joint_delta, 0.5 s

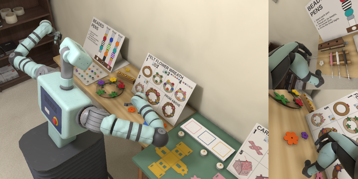R joints 63 68 -58 130 68 -69 64, 460 -128 62, 3 2 -100, 80 61 3, 33, tips 13 8 92, 13 71 93, 5 37 62. L joints -34 77 67 101 101 -95 55, 342 649 225, 0 0 -100, -80 -60 0, 31, tips 13 -10 91, 13 -69 92, 5 -36 63. Torso joints 174. Base. Camera -312 -992 1253, 48 57 -66, 77 -64 0

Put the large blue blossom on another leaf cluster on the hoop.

R412645494448625760072501t500500500i500500500m500500499 L500501498499499501500501t500499500i500501500m500500500 B500500500
